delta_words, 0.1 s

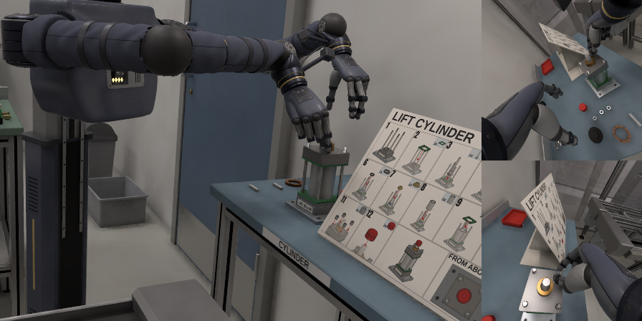R 204 261 1142, 38 92 7, 20 0 -98, 0, tips 17 36 124, 17 57 126, 6 45 63, -10 42 56, -22 42 51. L 273 212 1357, -1 100 0, -46 0 89, 90, tips 15 6 124, 24 -99 125, 7 -99 125, -10 -40 66, -22 -39 59. Base. Camera 427, 2 26 97, 100 -9 0

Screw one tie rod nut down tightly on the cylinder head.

R left 1 up 5 near 1 tipnear 1 ccw 21 tipleft 3 open 1t499498500i500502500m500500500r500500500l501500500 L left 1 up 1 near 1 tipaway 0t500501500m500500500r500500500l501501499 B500500500
